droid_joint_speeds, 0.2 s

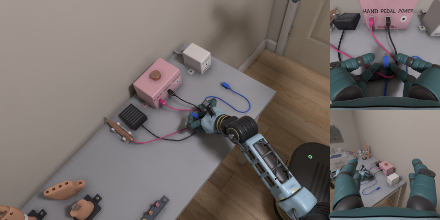R joints 11 29 17 140 -108 67 -99, 467 -179 1173, 74 67 -10, 67 -74 -1, 112, tips 19 -66 131, 19 66 131, -19 66 131, -19 -66 131. L joints 17 28 -29 101 15 -48 111, 609 158 849, 80 -22 -56, -27 -96 0, 36, tips 19 26 111, 19 -26 111, -19 -20 131, -19 19 131. Torso joints 680. Base. Camera 363 552 1726, 35 -36 -86, -87 -46 -16

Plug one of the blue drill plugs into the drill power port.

[0.00, 0.00, 0.00, 0.00, 0.00, 0.00, 0.00, 0.00, 0.000, 0.000, 0.000, 0.000, 0.000, 0.000, 0.000, 0.000, 0.000, 0.000, 0.000, 0.000, 0.01, -0.23, 0.02, -0.04, -0.37, -0.16, 0.20, 0.67, 0.000, 0.000, 0.000, 0.000, 0.000, 0.000, 0.000, 0.000, 0.000, 0.000, 0.000, 0.000, 0.000, 0.000, 0.000, 0.00]
